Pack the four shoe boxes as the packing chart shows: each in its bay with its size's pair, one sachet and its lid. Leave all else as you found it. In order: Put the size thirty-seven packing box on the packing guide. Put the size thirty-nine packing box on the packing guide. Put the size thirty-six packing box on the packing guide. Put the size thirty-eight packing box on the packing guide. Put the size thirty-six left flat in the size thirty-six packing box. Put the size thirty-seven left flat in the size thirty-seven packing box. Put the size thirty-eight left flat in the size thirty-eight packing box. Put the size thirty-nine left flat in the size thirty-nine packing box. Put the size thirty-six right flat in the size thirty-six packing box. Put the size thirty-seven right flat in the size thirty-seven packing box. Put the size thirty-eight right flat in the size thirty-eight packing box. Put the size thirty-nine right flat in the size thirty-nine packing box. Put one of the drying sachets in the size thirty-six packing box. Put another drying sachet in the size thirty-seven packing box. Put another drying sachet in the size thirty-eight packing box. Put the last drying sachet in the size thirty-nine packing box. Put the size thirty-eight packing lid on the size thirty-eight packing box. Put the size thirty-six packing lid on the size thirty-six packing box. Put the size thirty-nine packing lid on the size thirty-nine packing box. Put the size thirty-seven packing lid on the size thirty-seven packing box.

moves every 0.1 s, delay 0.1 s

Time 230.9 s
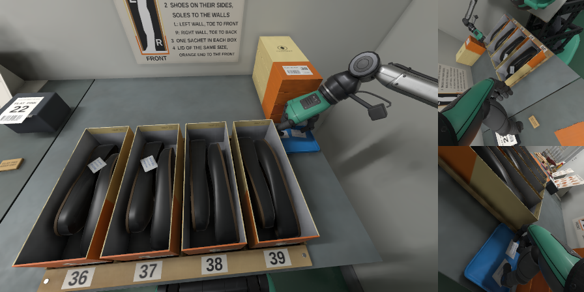C553 R557593336509599511402510484033t515513609i515580611m506543574r490540566l478539559e619537266 L379534288471595511405473484064t515493624i521414626m504414625r487414622l472411609e373525213 E495541

R500499506504499496500
hold
R500500499500500500500
R500500499
hold
R500502500500502500500
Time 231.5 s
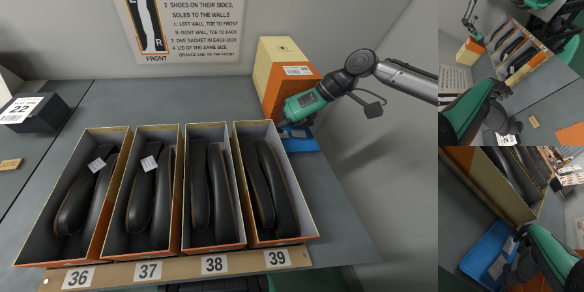C553 R557593338513598516403516484034t515513609i515580611m506543574r490540566l478539559e618537267 L379534288471595511405473484064t515493624i521414626m504414625r487414622l472411609e373525213 E495541

R501504499500503500500
R501505498500503500500
R501504498500503500500
R500505499
R500505499
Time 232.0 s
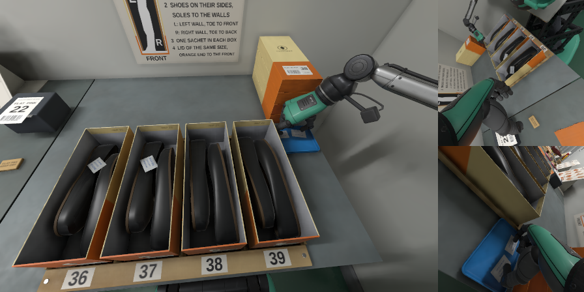C553 R557595337514598515402516488034t515513609i515580611m506543574r490540566l478539559e619537266 L379534288471595511405473484064t515493624i521414626m504414625r487414622l472411609e373525213 E495541

R500505500
R500505500
R500499500
Ri500502501
R501499500
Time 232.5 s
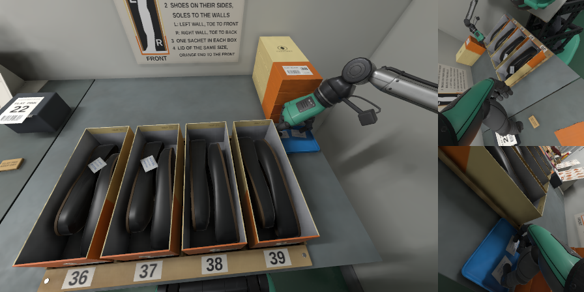C553 R557596337513598515402515488033t515513609i515580610m506543574r490540566l478539559e619538266 L379534288471595511405473484064t515493624i521414626m504414625r487414622l472411609e373525213 E495541

hold
hold
hold
R504501495
R508501490
R509501488i500499500
